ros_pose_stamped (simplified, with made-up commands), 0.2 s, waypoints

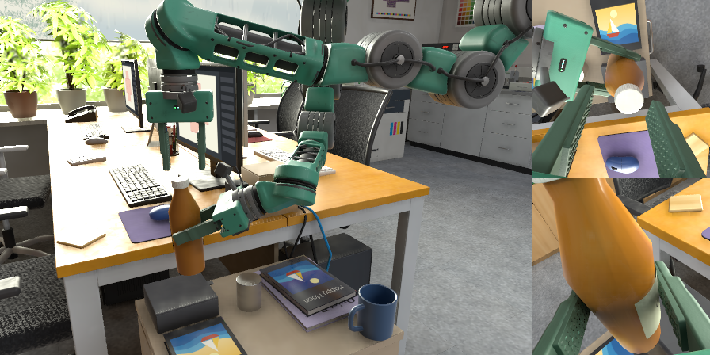R 533 -129 862, 65 -64 -40, -69 -72 4, 58. L 528 -108 995, 0 0 -100, 79 -61 0, 52. Base. Camera 889 515 1193, -64 -71 -29, -74 67 0
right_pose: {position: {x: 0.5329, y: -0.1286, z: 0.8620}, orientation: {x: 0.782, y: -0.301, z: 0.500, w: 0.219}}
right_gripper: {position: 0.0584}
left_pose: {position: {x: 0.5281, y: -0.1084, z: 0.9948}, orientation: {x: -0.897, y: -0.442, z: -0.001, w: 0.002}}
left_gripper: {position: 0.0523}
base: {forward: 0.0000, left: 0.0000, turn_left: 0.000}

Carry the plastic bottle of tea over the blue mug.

right_pose: {position: {x: 0.5350, y: -0.1181, z: 0.8564}, orientation: {x: 0.754, y: -0.339, z: 0.512, w: 0.235}}
right_gripper: {position: 0.0487}
left_pose: {position: {x: 0.5283, y: -0.1085, z: 0.9949}, orientation: {x: -0.897, y: -0.442, z: -0.001, w: 0.001}}
base: {forward: -0.0001, left: 0.0000, turn_left: 0.000}
